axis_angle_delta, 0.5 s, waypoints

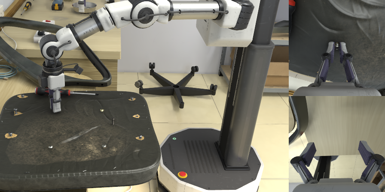R 680 -248 239, 0 0 -100, 0 -100 0, 96. L 719 442 96, 0 1 -100, -51 86 0, 12. Camera 516 1561 767, -8 -87 -49, -100 6 5

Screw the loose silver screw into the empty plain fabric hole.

right position: 0.0 0.0 0.0; rotation: 0.57 -0.82 0.07 0.1
left position: 0.0 0.0 0.0; rotation: -0.02 -0.01 1.00 24.5; gripper: 2.7
